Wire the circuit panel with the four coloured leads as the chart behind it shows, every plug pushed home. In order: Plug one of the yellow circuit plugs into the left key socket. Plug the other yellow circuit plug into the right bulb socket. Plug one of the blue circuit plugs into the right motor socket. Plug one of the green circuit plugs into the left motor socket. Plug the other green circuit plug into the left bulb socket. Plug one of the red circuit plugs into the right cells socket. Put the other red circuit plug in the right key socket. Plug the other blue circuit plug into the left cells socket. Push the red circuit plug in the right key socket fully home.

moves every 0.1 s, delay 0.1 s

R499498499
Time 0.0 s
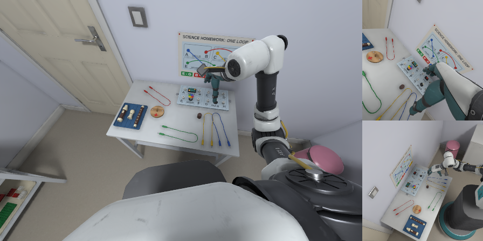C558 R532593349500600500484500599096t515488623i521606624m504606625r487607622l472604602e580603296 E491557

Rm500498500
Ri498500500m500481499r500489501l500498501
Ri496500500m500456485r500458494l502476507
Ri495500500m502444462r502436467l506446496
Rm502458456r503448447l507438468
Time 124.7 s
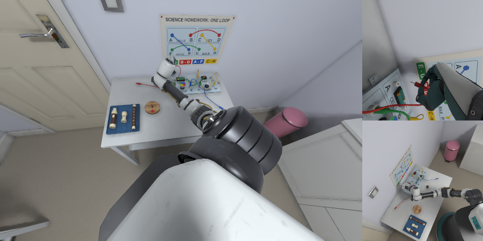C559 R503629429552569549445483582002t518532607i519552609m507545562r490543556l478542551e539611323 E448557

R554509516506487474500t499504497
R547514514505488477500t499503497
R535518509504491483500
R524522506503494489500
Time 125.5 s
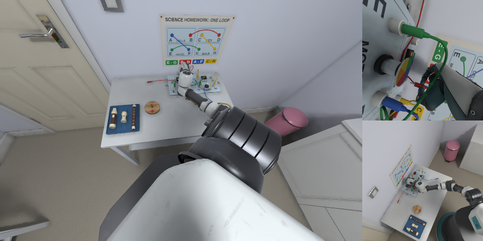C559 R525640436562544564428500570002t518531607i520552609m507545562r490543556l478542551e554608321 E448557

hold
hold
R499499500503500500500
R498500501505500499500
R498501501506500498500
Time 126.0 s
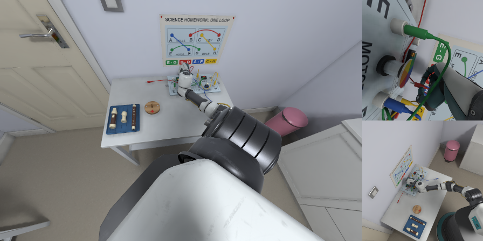C559 R525640436563543565428499570002t518531607i520552609m507545562r490543556l478542551e553608321 E448557

R498501501506500498500
R498500500
hold
hold
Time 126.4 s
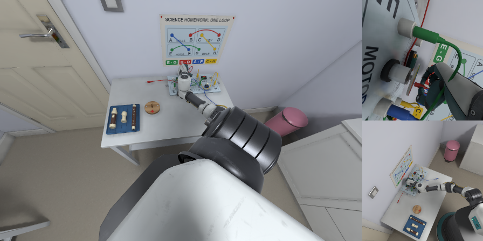C559 R524641437563537568428496569002t518531607i520552609m507545562r490543556l478542551e551609321 E448557

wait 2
R500499498
R500501498
R500503498
R500503499
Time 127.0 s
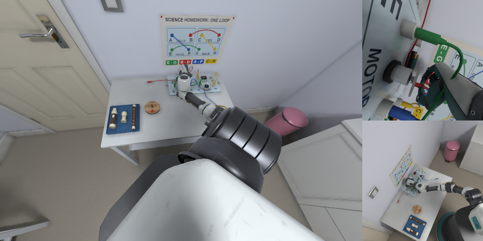C559 R524642437563538568428496569002t518531607i520552609m507545562r490543556l478542551e551610320 E448557

R500501499
R500500498
R500500497
R500501497
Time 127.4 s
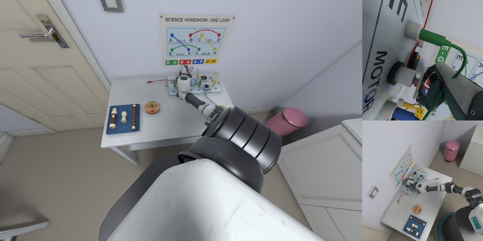C559 R524643437563537568428496569002t518531607i520552609m507545562r490543556l478542551e550610320 E448557

R500502497
R501504497t500504497i501489492
R501505498t501505496i502488491
R502505498t501507495i502487490
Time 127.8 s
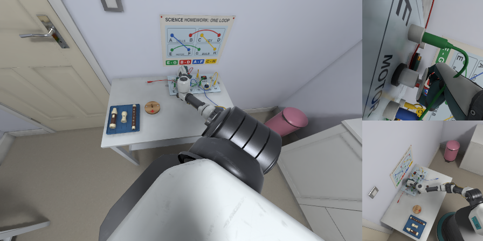C559 R524645436563537568428496569002t517532607i519552609m507545562r490543556l478542551e550611320 E448557

R501503499t501508495i503485489
R501504498t501509494
R501505499i504484488
R500498500
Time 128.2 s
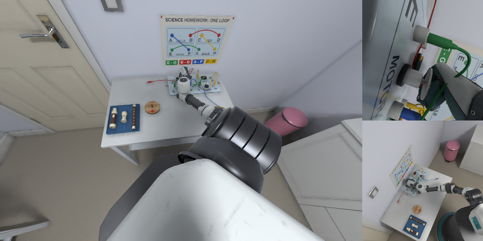C559 R524646437563537568428496569001t517533607i519553610m507545562r490543556l478542551e549611320 E448557

R500497499500500500500
hold
hold
hold
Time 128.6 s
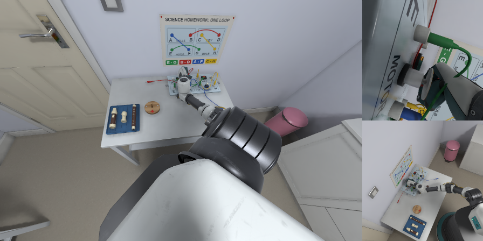C559 R524646436563538568428496569001t517533607i519553610m507545562r490543556l478542551e550611320 E448557

hold
Rt501508494i504485488
Rt501504498i503488491
Rt500502499i501494497
Rt500499500i500501500
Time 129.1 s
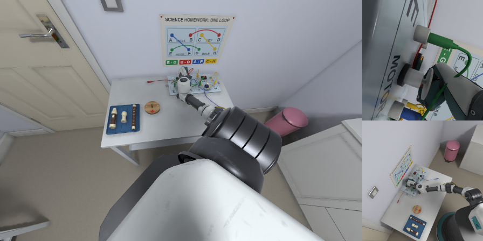C559 R524645436563537568428496569001t517533608i519553610m507545562r490543556l478542551e550611320 E448557

Rt500497500i500503500
Rt500495500i499505500
R502494500499500500500t500494499i499510499m500499504r500498502l500499501
R503489500497500500500t500499499i499507499m500499506r500498506l501498505
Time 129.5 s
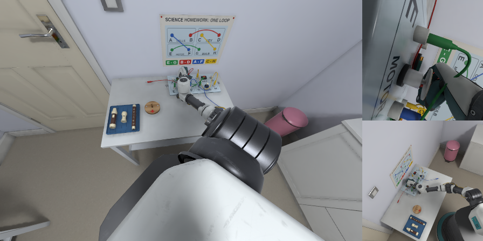C559 R524645436563538568428496569007t517529608i518557610m507545563r490543556l478542551e550610320 E448557

R503486500496500501500t500504499i500504498r500500505l500499503
R503487500496500501500m500500506r500500503l501498504
R502490500497500500500m500500506r500500502l501498503
Rr500500502
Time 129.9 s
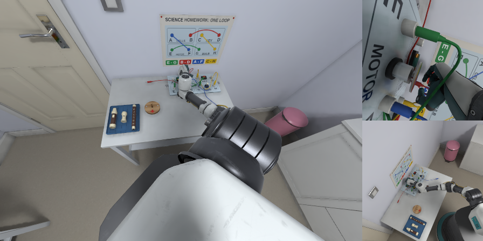C559 R525642437563541566428499569007t517531607i518562608m507544570r490541561l479540556e553608321 E448557

Rr500500502l500500502
Rr500500502
Rr500500502l500500501
Rt500504500i500495500m499500501r500499502l500500502
R500498499500500501500t500505500
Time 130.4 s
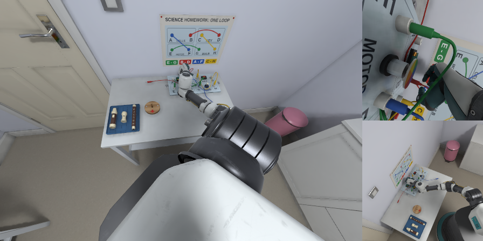C559 R525641437563542565428500569006t517532607i518562608m507544574r490541565l479539559e553608321 E448557

Ri500495500
Ri500495500
R500499499i501495500
Rt500501500i501495500
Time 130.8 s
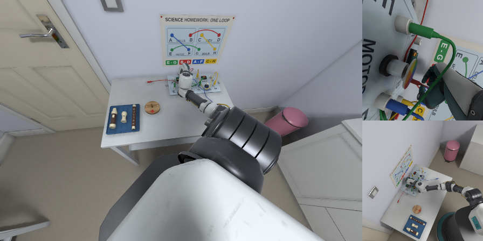C559 R525641437563542565428499569000t517537607i518556608m506544574r490540566l478539560e553608321 E448557

R500501499t500496500i501495499
R500502498t500499499i500498499
R501504498t501505497i501494496m500500498r500501499l501501498
R501504497t501509496i501493496m500500497r500500497
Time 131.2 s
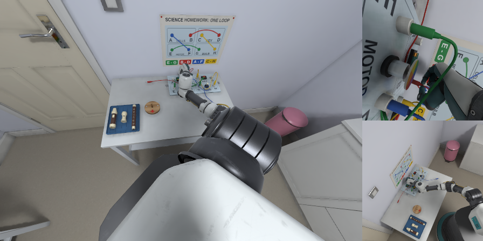C559 R525642437563542566428499569000t517535606i519553608m506544574r490540566l478539560e552609321 E448557

R502506497t502510496i502492495l501501497
R502508497t502510495i502490494m500500497r500500497
R502509497499500500500t502512494i502488493m500500497r500500497l501500498
R502512496t501513492i499487491m501500497r500500497l500500498
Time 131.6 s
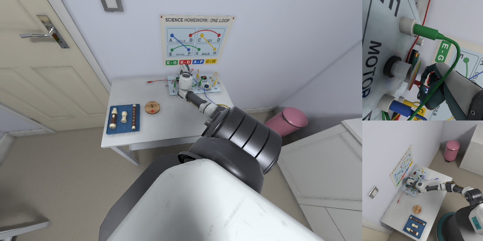C559 R525643437562542566428499569000t518538606i521553608m506544570r490540562l479540557e552609322 E448557

R503513496t502515491i502485490m501500497r500500497l500500498
R503514497t503516491i503484490m500500497l500500498
R504517496i503484489m500500497r500501497l500501498
R504519496m500500497l500501498
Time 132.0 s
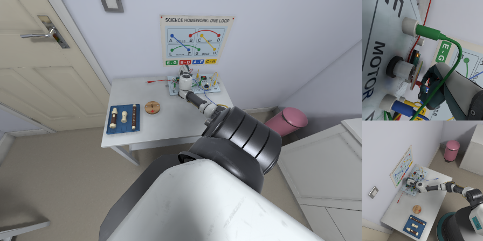C558 R525643438562542567427498569000t516539605i519553608m507544567r490540559l479540554e552609322 E448557

R499500501500500500500m500500497r500501498l500501498
hold
hold
Rm500501499r500501499l500501499
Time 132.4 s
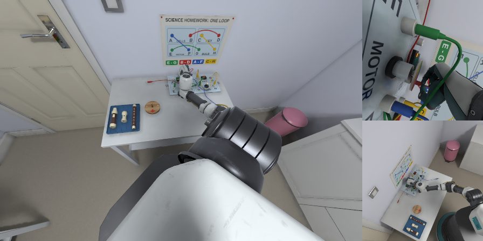C559 R525643438562542567427498569000t516539605i519552607m507544563r490541557l478541552e552609322 E448557

hold
hold
R500499499i503485490r499501500
R500497498t503508495i502492494m500499503r500500502l501499501
R498496497t502498500i499505499m500498507r500499506l501498505
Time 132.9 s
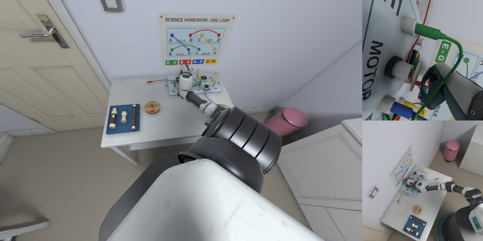C559 R525643437562542567427498569000t516539605i519552607m507545563r490542556l478542551e552609321 E448557

R495494494t501490501i498513500m500499510r500497506l501498507
R490491489t501488502i498514501r500499507l500499504
R486488483
R483486480t500496500i500503500m500500502r500500502l500500502
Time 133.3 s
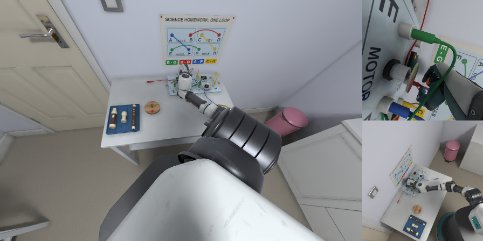C559 R523641434562542567427498569010t517529607i517565608m507543572r490540564l479540557e553609319 E448557

R482486479r500500501
R484488482t500501499r500500501
R488491485
R493493491l500499501
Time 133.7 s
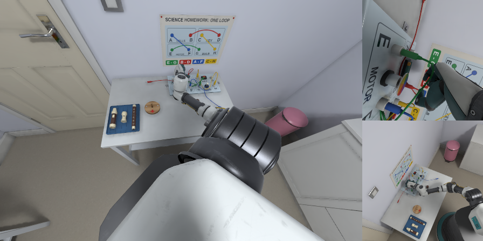C559 R516637428562542567427498569013t517527606i518566607m507543574r490540566l478540559e553611317 E448557

R497496496
hold
hold
hold
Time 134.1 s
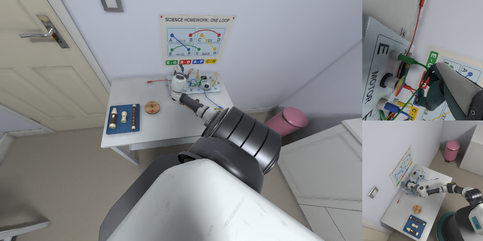C559 R515636426562542567427498569012t518528606i518566607m507543574r490540566l478539560e553612317 E448557

R495488493498501503500t499497500i499503500
R489477488495502508500
R481467483490504516500
R475465481486506522500
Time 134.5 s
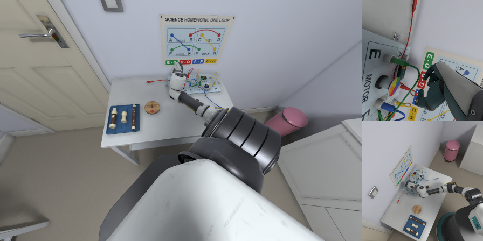C559 R511630423559552562429495571016t517525606i517569608m507543574r490540566l478539560e554610318 E448557

R467467482484508526500
R461472484484508527500
R456479488483508527500
R454486491483507527500
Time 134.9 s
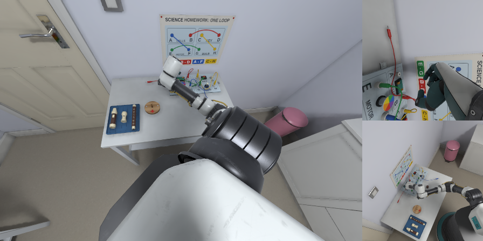C559 R497621416541581543440488579016t517525606i517569608m507543574r490540566l478539560e547608324 E448557

R453495497484508527500
R453504501484508527500
R455513505484508527500
R458520508484507527500
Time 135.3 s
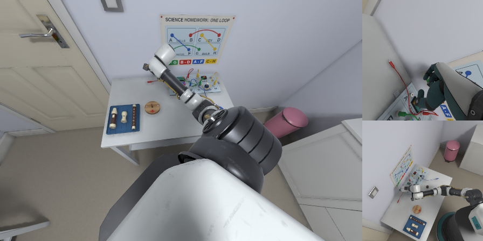C559 R478623416511597520453487587016t517525606i517569608m507543574r490540566l478539560e532608328 E448557

R463527511484507527500
R466532513484508527500
R472537514485508527500
R476539514485508527500
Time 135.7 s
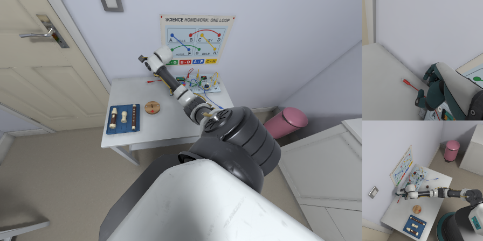C559 R462635420477597499466493594016t517525606i517569608m507543574r490540566l478539560e524606330 E448557

R483538512487507525500
R488535510489506521500
R494530506493504513500
R497523503497502507500
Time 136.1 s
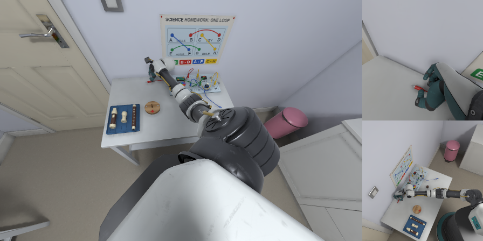C559 R456649424451586487474500597016t517525606i517569608m507543574r490540566l478539560e519603332 E448557

R499513500
hold
R501499499
hold
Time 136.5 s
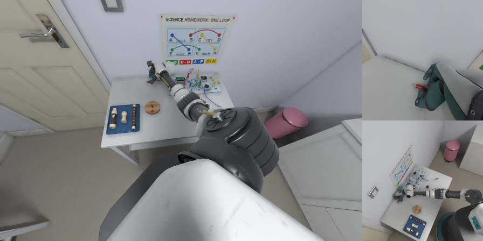C559 R455653424449585487475500597016t517525606i517569608m507543574r490540566l478539560e518603333 E448557

R501498499
R500501499500501500500t501505500i501495500
R499507499
R499512498500501500500i501495500
R499512498i500495500
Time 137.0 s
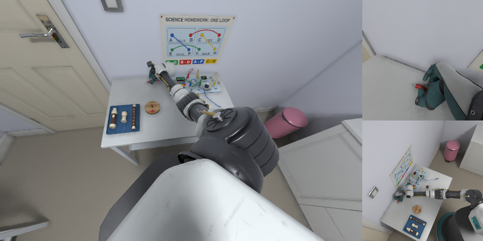C559 R455655424449585487476500597010t517529606i518565608m507543574r490540566l478539560e516602333 E448557

R500508499i500495500
R500503499t500501500i500495500
R500500498t500503500i501495500
R500499498t500504500i501495500
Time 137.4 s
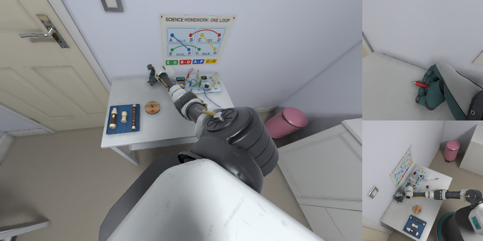C559 R455659425449585487476500597006t518530606i518560608m507543574r490540566l478539560e514602333 E448557

Rt500504500i501495500
Rt500504500i499500500
Rt500502499i500497499l501500499
Rt500505497i501494497m500500497r500500497l501500497
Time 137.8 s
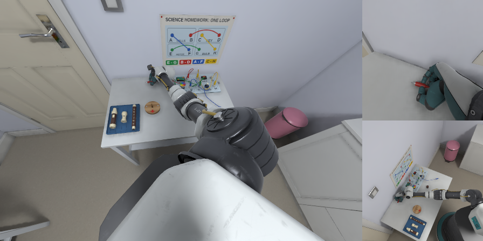C559 R455659425449585487476500597001t518534607i518557608m507543574r490540566l478539560e514602333 E448557

Rt501507496i502491495
Rt501508496m500500497r500500497
Ri502492496m500500497r500500497l501501497
Ri501492496m500500497r500500497
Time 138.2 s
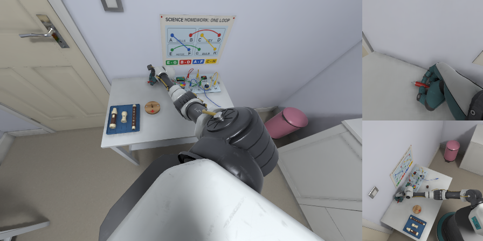C559 R455659425449585487476500597000t518534606i519555608m507543571r490540563l479539557e514602333 E448557

Rm500500497r500500497
R501496498t501510496i501490495m500500497r500500497l500500498
R503486499501501497500t501512494i502488493m500500497l500500498
R508474500502501494500t501513493i502487492m500500497r500501497l500500498
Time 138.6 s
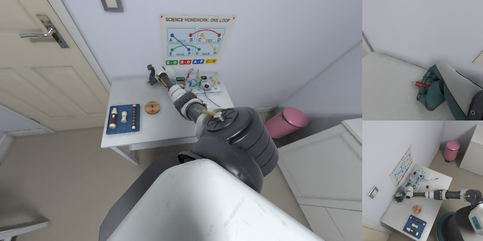C559 R455659424449585487476500597000t518534606i521555608m507543567r490540559l479540554e515602332 E448557

R519459502505502486500m500500497l500501498
R531451503508503480500m500501498
R542450505510504476500r499501499
R548455505510503476500m500501499l500501499
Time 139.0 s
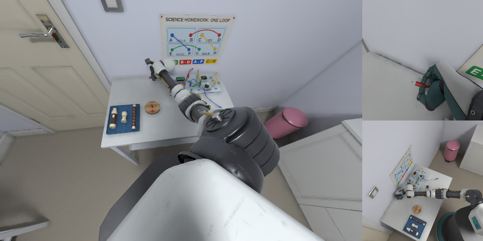C559 R464644426466594496479497598000t517535606i519555608m507544563r490541557l479541552e523604332 E448557

R554461507510502475500
R557466507510501475500r500501499
R559472507510500475500
R560475507510498476500
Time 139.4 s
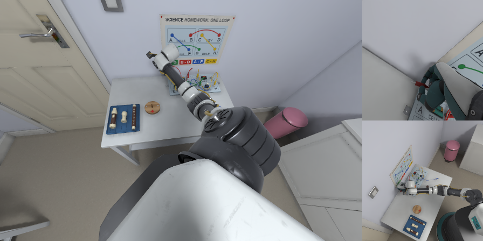C559 R486631429498600509480490597000t517535606i519555608m507545563r490542556l478541551e534602333 E448557

R561480508509497476500
R562483508509497476500
R562488508509496476500
R563490508509494476500
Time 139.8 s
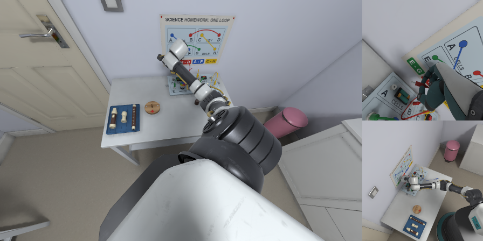C559 R510624433528593522473486595000t517535606i519555608m507545563r490542556l478542551e549598334 E448557

R564495508508493476500
R564498508508492476500
R564503507508492477500
R564507508507491477500
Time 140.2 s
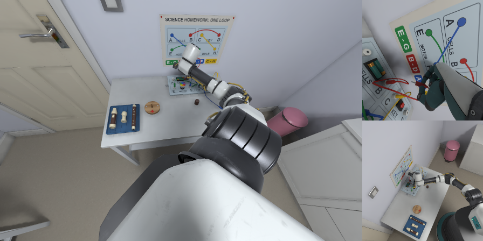C559 R535622437553577535459487590000t517535606i519555608m507545563r490542556l478542551e568586332 E448557

R563513508507490477500
R561520507506489477500
R551525505505489480500
R539527503503491483500
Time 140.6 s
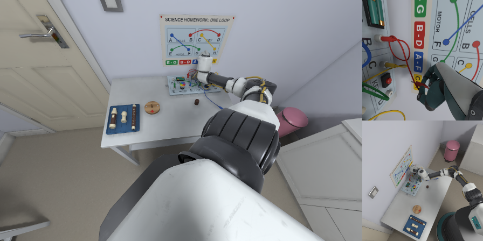C559 R559628441568555549444494583000t517535606i519555608m507545563r490542556l478542551e577578329 E448557

R525527501502494489500
R515524500501497494500
R507518499
R503511499
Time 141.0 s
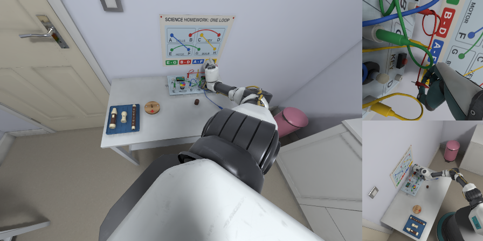C559 R569638443570544556438500578000t517535606i519555608m507545563r490542556l478542551e574588326 E448557

R500504499
R499500499
hold
hold
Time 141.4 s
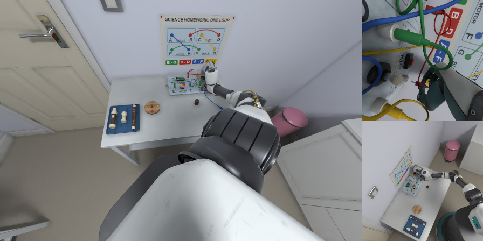C559 R569640443570544556438500578000t517535606i519555608m507545563r490542556l478542551e573590325 E448557

R500497498
hold
hold
R500499499
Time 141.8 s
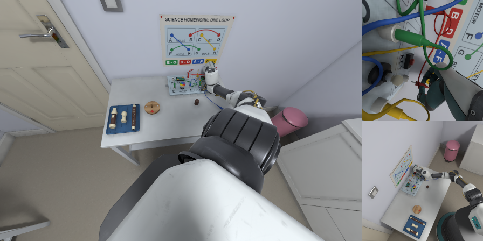C559 R569640443570544556438500578000t517535606i519555608m507545563r490542556l478542551e573590325 E448557

R499501499
R499503499
R499503499
R499502499
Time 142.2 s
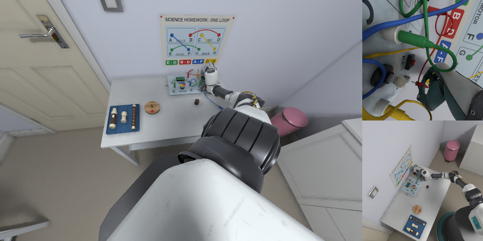C559 R569642443570544556438500578000t517535606i519555608m507545563r490542556l478542551e571592325 E448557

R499503499
R499503499
R500503498
R500502497
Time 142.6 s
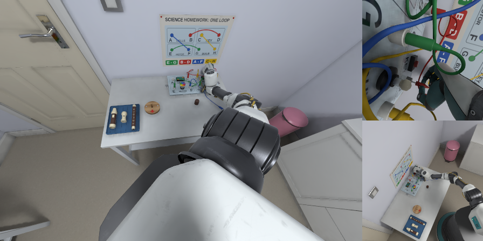C559 R569644443570544556438500578000t517535606i519555608m507545563r490542556l478542551e570594325 E448557

R500503497
R500504497
R500505498
R501505498
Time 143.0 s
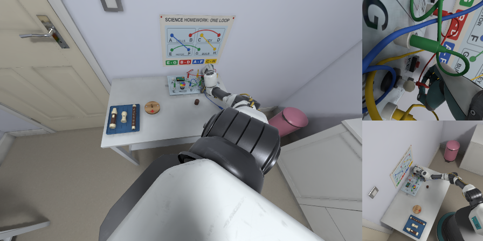C559 R569645443570544556438500578000t517535606i519555608m507545563r490542556l478542551e569595325 E448557

R501504498
R501504497
R501505497
R501505497
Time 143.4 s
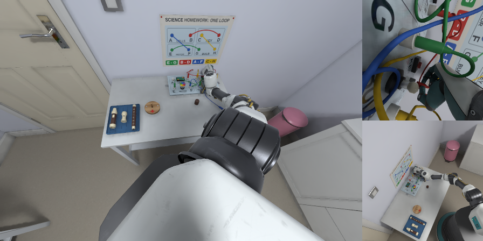C559 R569646443570544556438500578000t516535606i519556609m507545563r490542556l478542551e568595325 E448557

R500498499
hold
hold
hold
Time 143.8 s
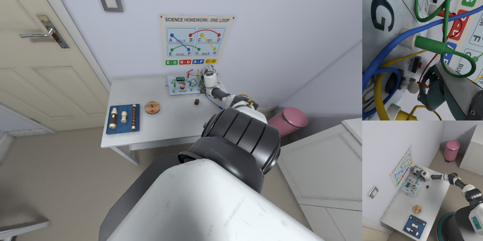C559 R569646443570544556438500578000t516535606i519556609m507545563r490542556l478542551e568595325 E448557

hold
hold
R500493497
R500489497
